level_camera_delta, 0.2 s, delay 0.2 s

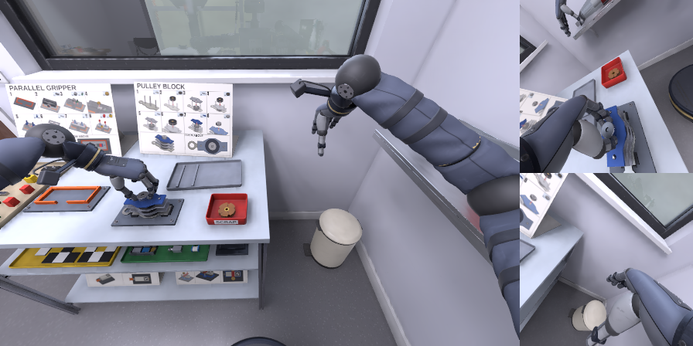R 172 288 470, 0 100 0, 11 0 99, 96, tips 15 -12 123, 21 106 124, 4 106 125, -13 107 122, -28 104 102. L -343 406 361, 0 100 0, -95 0 -31, 23, tips 17 -27 124, 23 -65 125, 6 -65 125, -9 -41 57, -21 -41 52. Base. Camera 491, 0 66 75, 100 0 0

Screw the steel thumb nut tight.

R500500500 L501499501500593500485t498488496i499506498m500506498r499499499l500500499 B500500500
